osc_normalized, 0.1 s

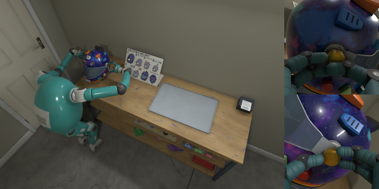R 555 -137 998, 1 100 3, 74 -3 67, 21, tips 0 -21 129, 12 15 130, -12 19 131. L 560 146 989, -3 -100 -1, -95 3 32, 0, tips 0 2 118, 12 -14 129, -12 -7 126. Base. Camera -424 -1150 2211, 52 33 -79, 49 -87 -5

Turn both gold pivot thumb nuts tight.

[0.000, 0.001, -0.005, -0.005, 0.064, 0.002, 0.91, 0.000, 0.011, 0.000, 0.000, -0.007, -0.001, 0.000, -0.007, -0.002, 0.005, 0.001, 0.000, 0.002, -0.126, -0.006, 1.00, 0.000, -0.009, 0.008, 0.000, 0.012, 0.000, 0.000, 0.007, 0.001, 0.000, 0.000, 0.000]
